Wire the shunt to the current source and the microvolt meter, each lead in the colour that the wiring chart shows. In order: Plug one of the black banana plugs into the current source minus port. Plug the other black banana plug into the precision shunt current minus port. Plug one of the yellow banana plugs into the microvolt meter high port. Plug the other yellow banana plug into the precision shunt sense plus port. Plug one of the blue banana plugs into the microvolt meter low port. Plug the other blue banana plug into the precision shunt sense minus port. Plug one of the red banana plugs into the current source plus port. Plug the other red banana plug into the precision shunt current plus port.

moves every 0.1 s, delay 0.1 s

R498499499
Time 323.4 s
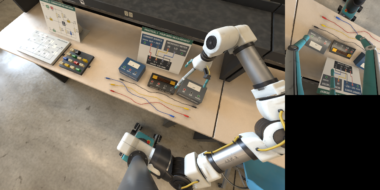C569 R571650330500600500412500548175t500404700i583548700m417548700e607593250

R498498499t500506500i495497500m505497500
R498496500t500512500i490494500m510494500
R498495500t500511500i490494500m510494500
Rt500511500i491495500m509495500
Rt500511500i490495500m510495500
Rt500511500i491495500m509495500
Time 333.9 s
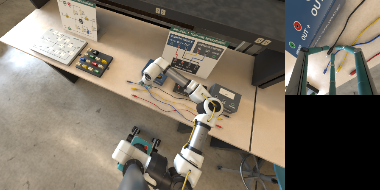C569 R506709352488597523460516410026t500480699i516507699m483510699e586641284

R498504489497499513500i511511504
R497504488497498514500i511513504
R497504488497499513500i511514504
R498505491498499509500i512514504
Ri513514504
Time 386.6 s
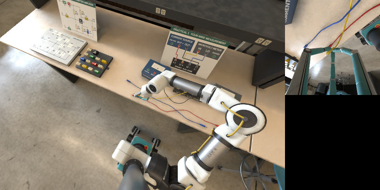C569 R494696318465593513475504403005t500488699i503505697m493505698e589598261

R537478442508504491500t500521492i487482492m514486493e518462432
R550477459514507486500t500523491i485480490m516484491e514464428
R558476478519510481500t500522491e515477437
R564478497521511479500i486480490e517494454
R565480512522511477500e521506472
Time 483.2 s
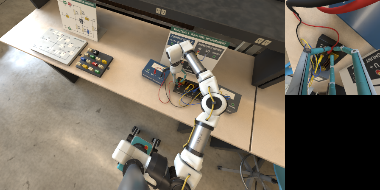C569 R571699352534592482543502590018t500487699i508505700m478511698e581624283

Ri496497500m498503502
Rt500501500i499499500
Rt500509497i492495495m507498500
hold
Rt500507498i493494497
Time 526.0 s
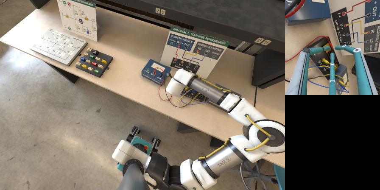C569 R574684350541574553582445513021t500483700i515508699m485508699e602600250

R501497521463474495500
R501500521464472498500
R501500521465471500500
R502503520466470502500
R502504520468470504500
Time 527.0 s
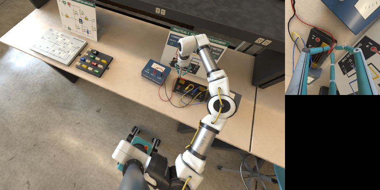C569 R574688361520598496537496593021t500483700i515508699m485508699e584619278

R499505501
R499500500
hold
hold
R499505500
R498511499
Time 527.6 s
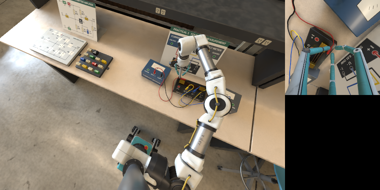C569 R575691362520598493533500595021t500483700i515508699m485508699e582622280

R499517499
R499519499
R499516499
R499513499t500503500i498499500m502499500
Rt500505500i496498500m504498500
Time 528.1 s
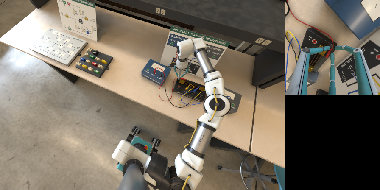C569 R575697362520598493533500595021t500483700i515508699m485508699e583624280

Rt500505500m504498500
R498500499t500505500i496498500m504498500
Rt500505500i496498500m504498500
Rt500505500i496498500m504498500
Rt500506500i496497500m504498500
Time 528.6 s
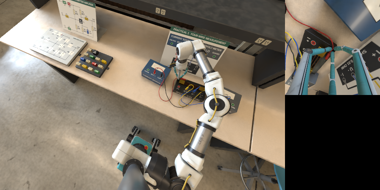C569 R575699362520598493533500595008t500491700i510506699m491505699e584625280

Rt500507499i496497500m505497500
Rt500508499i495496500
Rt500503499i494496499m506496499
Ri498498499m507495499
hold
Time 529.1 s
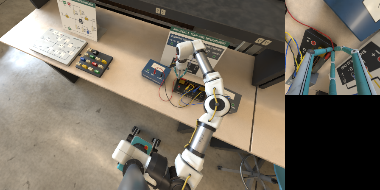C569 R575699362520598494533500595005t500494701i509506701m493505701e584625280

Rt500510497i491494497m509495496
Rt500516494i485491494m515491492
Rt500519492i479487491m520488489
R499496499
R498491497
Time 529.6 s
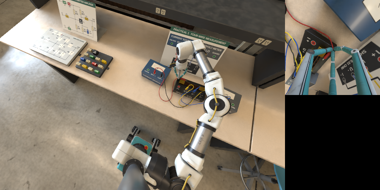C569 R575699362520598494533500595003t500495701i509505700m494505701e584625280

R496484494
R493481489
R489480482500501500500
R485483476500502500500e510484487
R483488471500504500500
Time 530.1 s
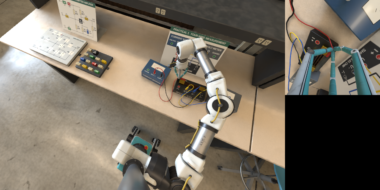C569 R573694359520598494533500594002t500495700i508505700m494506701e585622278

R482494469499504500500t500513495i486492495m514490493
R483501471499504501500t500511496i488493496m512491494
R486506476499504501500
R490509484m512491494
R493510490
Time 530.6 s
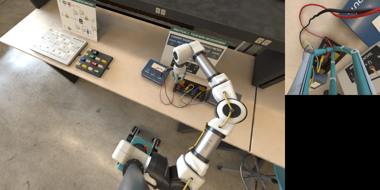C569 R567692348519598492538500593003t500495700i508505700m494506701e591617272

R495508495
hold
R499500499
hold
hold
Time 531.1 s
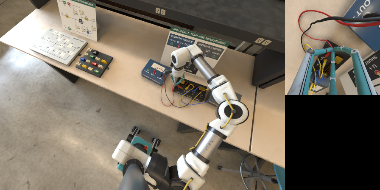C569 R565696345519598492539500592003t500495700i508505700m494506701e592617272

hold
hold
hold
R499498500
hold
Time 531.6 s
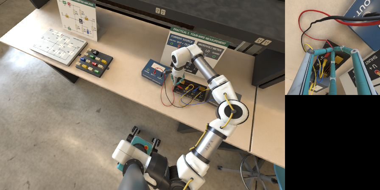C569 R565695345518598492539501592003t500495700i508505700m494506701e592617272

hold
hold
R498502499500499498500
R498505499500497498500
R498507500499496497500
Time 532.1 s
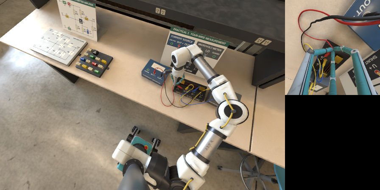C569 R565696345519598492539500592003t500495700i508505700m494505701e592617272

R499508500499495496500
R499507500499496496500
R499506499499496497500
Rt500506497i492495497m507494496
R499502499t500497499i499499499m500498498
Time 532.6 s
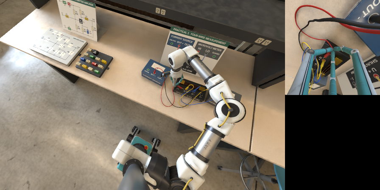C569 R566699345524597492533500594003t500495700i508505700m494505701e591618273

Rt500492499i503502499m494502498
Rt500491500i504503500m493503500
Rt500493500m494503500
Rt500498500m498501500
hold
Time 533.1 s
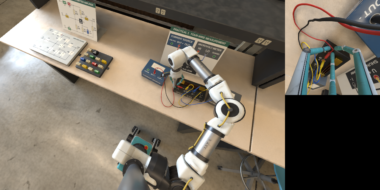C569 R566700345524597492532500595017t500485700i512507699m487508699e591618273

R498498499t500497500i503502500m497501500
R499494499t500495500i505503500m495503500
R500490499
R503485499500501500500
R506482498499502499500
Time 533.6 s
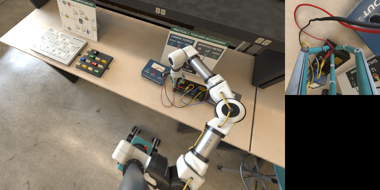C569 R566698345524597492532500595028t500480700i517510700m482510699e591618273

R509481498498505497500
R511483497496507494500
R510488498494509493500
R508492498494510492500
R505495499496508494500
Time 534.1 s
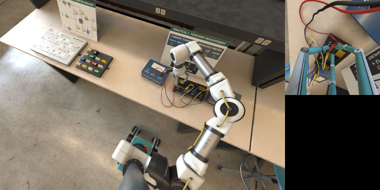C569 R571691344529594484541503591028t500480700i517510700m482510699e588615274

hold
hold
hold
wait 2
R499507500500498500500e500504502
R500515501500497500500e499505503
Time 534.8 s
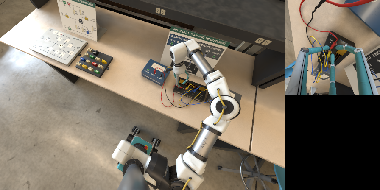C569 R572690343532593480546503589028t500480700i517510700m482510699e585616276

R500521501500496500500e500508504
R499521501e502510504
R499518500
R499515500t500503500i497499500m502499500
R499509500t500505500i496497500m504498500
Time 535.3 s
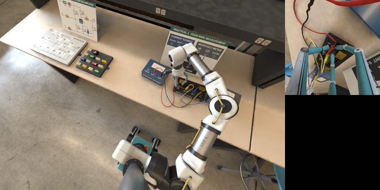C569 R573698344532593482542503591028t500480700i517510700m482510699e586618277

Rt500505500i498499501m504498500
Rt500505500i499499502m504498500
Rt500505500i500498502m504498500
Rt500505500i500498502m504498500
Rt500500499i500498502m500499500
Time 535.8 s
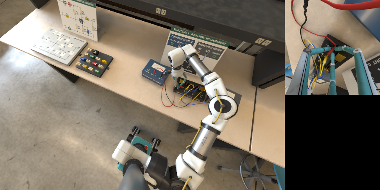C569 R572700345532593483542503591015t500488700i511508698m488508699e587619277

Rt500499500
Ri499498502
Ri499498502
hold
Ri499497501
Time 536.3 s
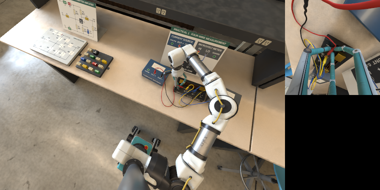C569 R573700345532593483542503591014t500487700i510508698m488507699e587619277

Rt500502499i503499501
Rt500509497i494495498m510494496
Rt500517494i485489494m519489492
Rt500521491i478485490m525485488
Rt500521492
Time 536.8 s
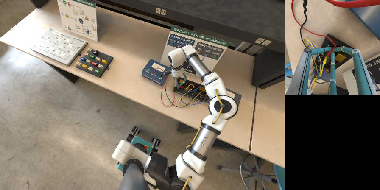C569 R573700344532593482542503591006t500489699i505505697m494507698e587619277

hold
hold
R500498500t500516494i486489493m516486492
R500497500t500506498i497495498m505492497
R503495500500498500500t500494501i509502502m493500501
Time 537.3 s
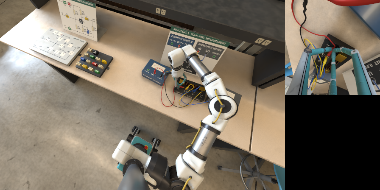C569 R573700344532593482542503591003t500491698i503505697m495507697e586619277

R504495499500496500500t500491501i513505503m488502502
R503495499500496500500t500491501i514506503m488503502
R501497499t500495501
Rt500499500i507504501m499501500
hold
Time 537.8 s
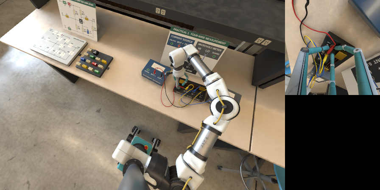C569 R574699344533593483539503592025t500480700i515508699m483510699e587618276

Rt500501500i505504502
Ri505504502
R499500500
R500500499500502500500
R501502498500503500500i506504502
R501505498
R501506499t500505500i498499501m504498500
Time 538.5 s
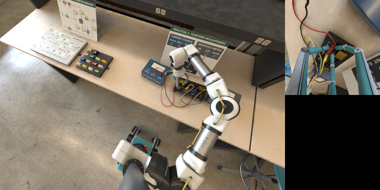C569 R575699344532593482540503592026t500481700i516509699m483510699e587618276

hold
Rt500505500i498499501m504498500
R502505498t500500499i499499502m504498501
Rt500499500i499499502
Rt500499500m504497500
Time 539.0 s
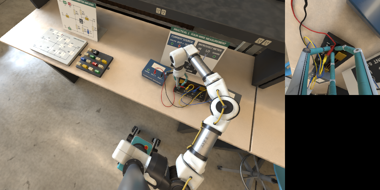C569 R575699345532593483541503591017t500485699i513508698m489507700e588619276

Ri498499501m505497499
Rm505497500
Ri499499502m501499500
Ri499499502
Ri499499502
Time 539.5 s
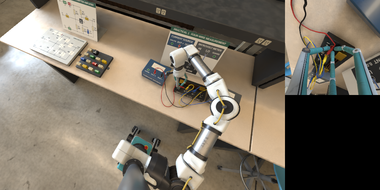C569 R575700345532593483541503591012t500484700i510507698m493505700e588619276

Ri498498502
Ri498498501
Ri498498501
Ri498498501
Ri498498501
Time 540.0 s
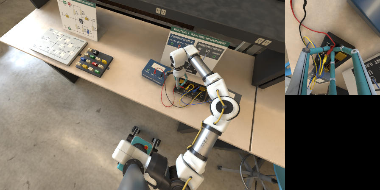C569 R575700344532593483541503591009t500483700i506504699m493505700e588619276

Ri502500501
Rt500508497i494495497m510494496
Rt500516494i484490492m519488491
Rt500521492i477485488m525484487
hold
